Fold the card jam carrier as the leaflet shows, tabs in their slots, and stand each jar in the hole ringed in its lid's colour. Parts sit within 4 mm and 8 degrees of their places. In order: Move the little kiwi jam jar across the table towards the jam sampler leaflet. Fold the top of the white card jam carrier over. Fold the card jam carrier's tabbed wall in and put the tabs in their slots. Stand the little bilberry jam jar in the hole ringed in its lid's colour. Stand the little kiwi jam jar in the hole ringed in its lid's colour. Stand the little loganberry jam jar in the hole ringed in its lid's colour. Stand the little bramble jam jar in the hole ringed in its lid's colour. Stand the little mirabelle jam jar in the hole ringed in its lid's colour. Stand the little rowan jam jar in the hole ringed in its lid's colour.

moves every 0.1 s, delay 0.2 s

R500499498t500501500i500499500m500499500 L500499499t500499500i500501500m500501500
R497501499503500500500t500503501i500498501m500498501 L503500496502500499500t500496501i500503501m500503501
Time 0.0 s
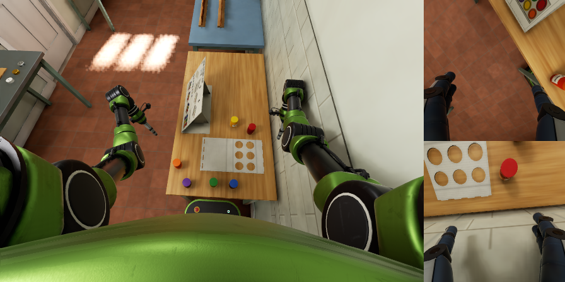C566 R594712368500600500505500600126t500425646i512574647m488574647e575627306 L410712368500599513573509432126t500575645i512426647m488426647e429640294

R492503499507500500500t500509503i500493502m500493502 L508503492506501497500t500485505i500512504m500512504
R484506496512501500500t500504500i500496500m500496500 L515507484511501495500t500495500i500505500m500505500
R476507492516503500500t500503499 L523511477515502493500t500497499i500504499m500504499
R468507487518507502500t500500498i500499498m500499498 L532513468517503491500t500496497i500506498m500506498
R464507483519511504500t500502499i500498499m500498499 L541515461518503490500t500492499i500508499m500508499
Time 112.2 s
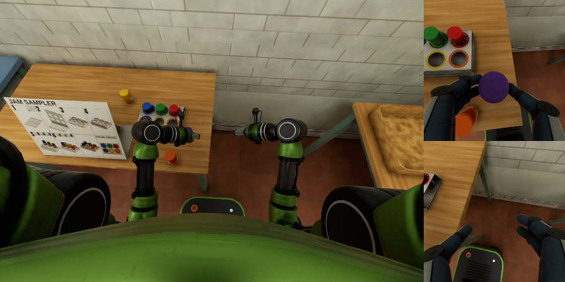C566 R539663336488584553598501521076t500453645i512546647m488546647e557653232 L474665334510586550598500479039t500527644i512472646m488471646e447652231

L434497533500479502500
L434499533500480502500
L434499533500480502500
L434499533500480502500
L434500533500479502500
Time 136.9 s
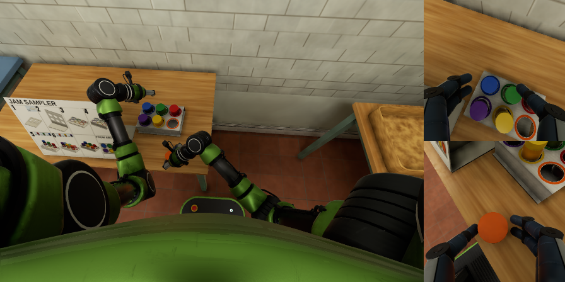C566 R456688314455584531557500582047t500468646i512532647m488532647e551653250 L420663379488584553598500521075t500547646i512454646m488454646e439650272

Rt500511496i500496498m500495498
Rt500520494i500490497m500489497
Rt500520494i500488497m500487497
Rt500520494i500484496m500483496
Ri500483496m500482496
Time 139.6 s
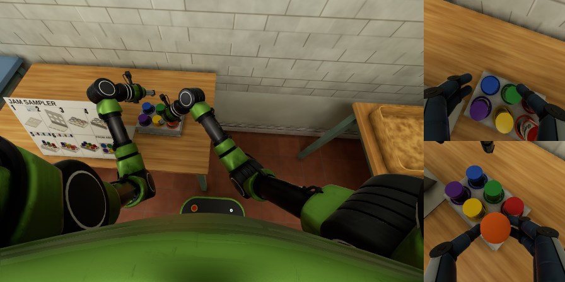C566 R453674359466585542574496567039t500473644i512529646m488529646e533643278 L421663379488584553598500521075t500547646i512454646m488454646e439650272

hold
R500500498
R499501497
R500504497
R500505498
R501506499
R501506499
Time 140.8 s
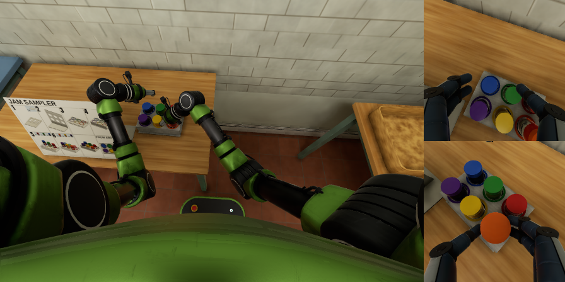C566 R452679359466585542574496567039t500473644i512529646m488529646e534643278 L421663379488584553598500521075t500547646i512454646m488454646e439650272

R501506499m500482495
R501506499
R501506499
R501506499
R501506499
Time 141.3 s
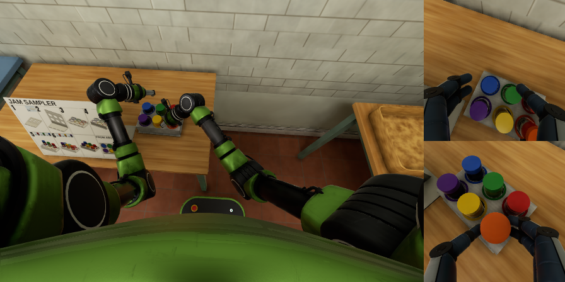C566 R452682359466585542574496567039t500473644i512529646m488529646e534644277 L421663379488584553598500521075t500547646i512454646m488454646e439650272

R501506499
R501506499
R501506499
R501506499
R501506499
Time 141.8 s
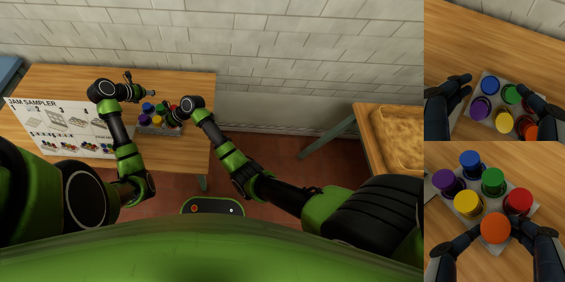C566 R452685359467585542574496567039t500473644i512529646m488529646e534644277 L421663379488584553598500521075t500547646i512454646m488454646e439650272

R501506499
R501505499
hold
hold
Rt500518495
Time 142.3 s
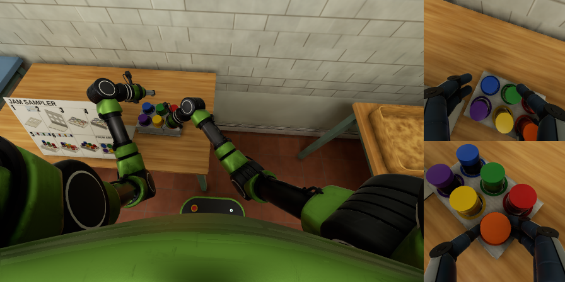C566 R452687359466584542574496567039t500473644i512529646m488529646e534644277 L421663379488584553598500521075t500547646i512454646m488454646e439650272

hold
hold
R501499499
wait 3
Rt500511497i500490497m500489497
Rt500502500i500498500m500498500
Rt500499500i500501500m500501500
Rt500498500i500502500m500503500
Rt500497500i500503500m500503500
Rt500493500i500506500m500506500
Rt500492500i500507500m500506500
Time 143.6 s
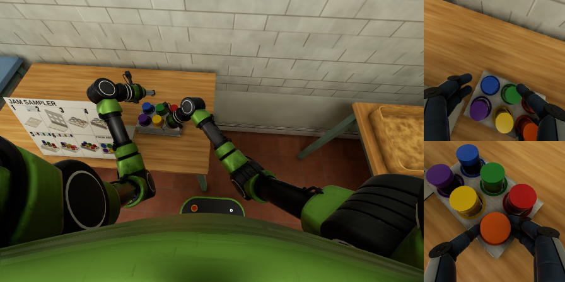C566 R452687359466585542574496567042t500471645i512530647m488531647e534644277 L420663379488584553598500521075t500547646i512454646m488454646e439650272

Rt500493501i500504500m500504500
hold
hold
R501497499
R501490498
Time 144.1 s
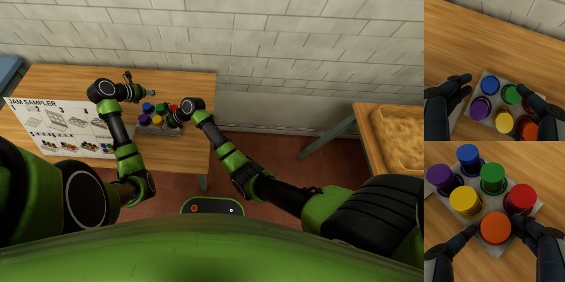C566 R452687359466585542574496567058t500462645i512537646m488537647e534644277 L421663379488584553598500521075t500547646i512454646m488454646e439650272

R503481496t500499500i500502500m500502500 L501495499
R506470493 L501486499
R511461488t500495500i500505500m500505500 L501475499
R517456481 L501464499
R522455476t500494500i500506500m500506500 L501459499
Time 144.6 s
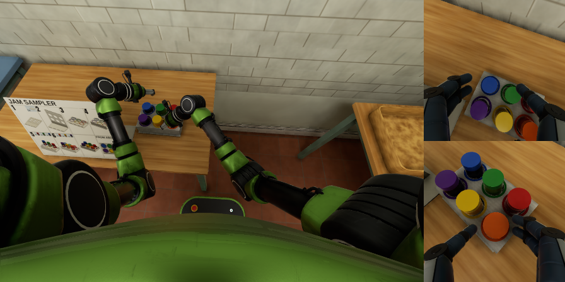C566 R453681358466584542574496567060t500461646i512538646m488538647e535644277 L421661379488584553598500521075t500547646i512454646m488454646e439650272

R524458473 L501460499
R523463475t500496500i500505500m500504500 L501468499
R519471479i500503500
R514479484 L501491499
R509487490 L501496499
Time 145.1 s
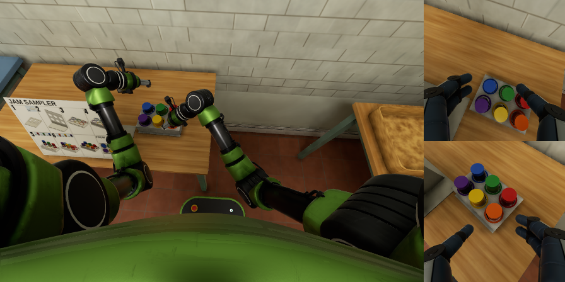C566 R460666350466584542574496567072t500455646i512544647m488544647e539647271 L420648379488584553598500521075t500547646i512454646m488454646e436648279

hold
hold
hold
hold
hold
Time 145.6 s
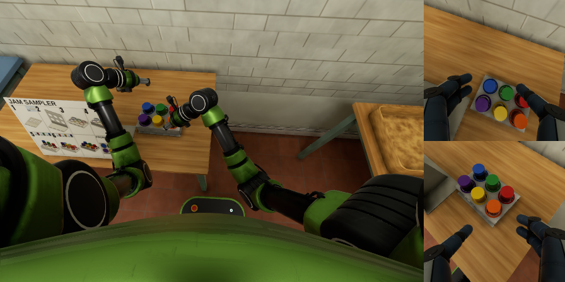C566 R464661346466584542574496567075t500453646i512546647m488545647e540648270 L421646379488584553598500521075t500547646i512454646m488454646e436648280

hold
hold
hold
hold
hold
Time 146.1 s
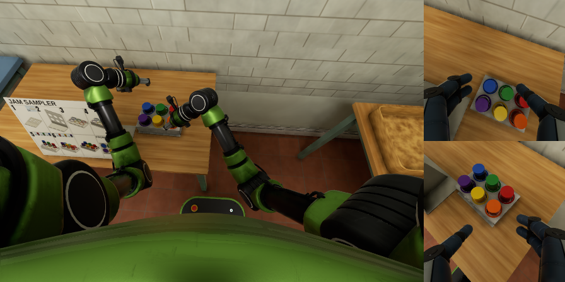C566 R464660346467585542574496567075t500453646i512546647m488545647e540648270 L421646379488584553598500521075t500547646i512454646m488454646e436648280

hold
hold
hold
hold
hold
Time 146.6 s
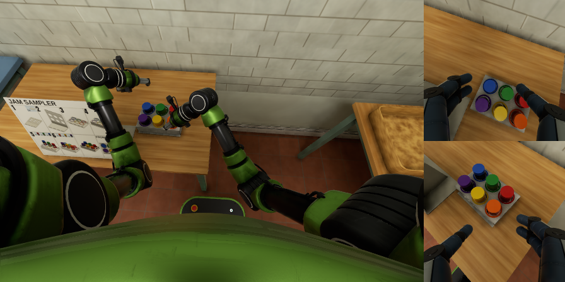C566 R464660346467585542574496567075t500453646i512546647m488545647e540648270 L421646379488584553598500521075t500547646i512454646m488454646e436648280

done
